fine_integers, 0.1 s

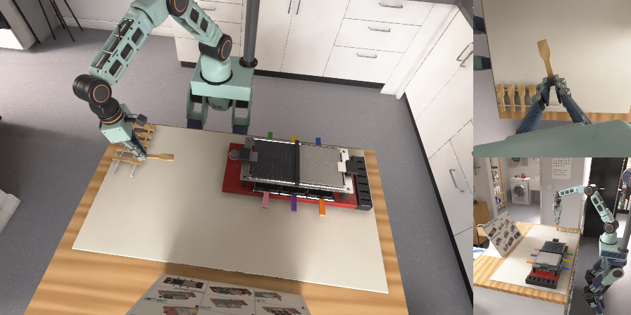R 546 -166 139, -5 17 -98, 97 26 0, 13. Base. Camera 1040 194 892, -57 -4 -82, -13 99 4
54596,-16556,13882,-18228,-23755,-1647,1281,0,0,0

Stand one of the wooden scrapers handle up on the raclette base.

54516,-10779,16835,-17449,-25286,-712,648,0,1,0
